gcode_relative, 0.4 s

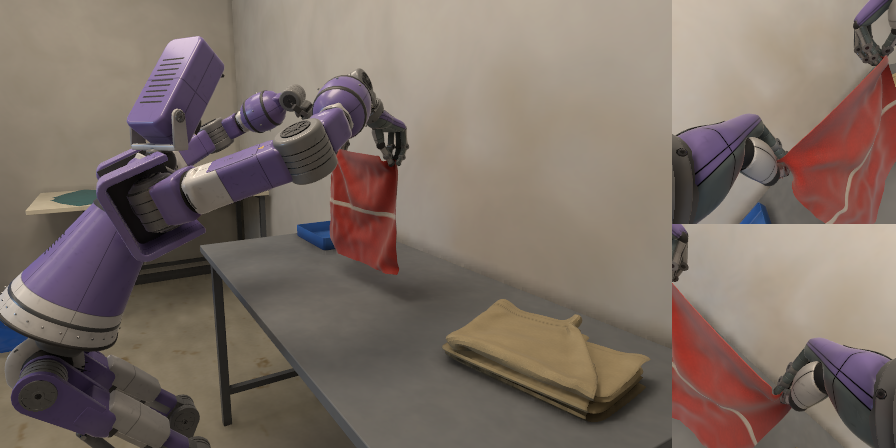R 638 -163 1175, 18 4 -98, 96 20 18, 0, tips 8 43 123, 21 46 124, 10 55 127, -12 47 122. L 640 117 1174, 17 -7 -98, -92 36 -19, 0, tips 11 -46 122, 22 -50 125, 2 -50 127, -12 -47 121. Base. Camera -15 -1122 1273, 45 87 -22, 89 -46 -1

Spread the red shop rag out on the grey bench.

T1 G91 G1 X48.7 Y2.6 Z-10.8 A-0.1 B-0.9 C-0.1 S0.3
T2 G91 G1 X49.4 Y0.7 Z-10.9 A-0.2 B-0.4 C0.4 S0.0
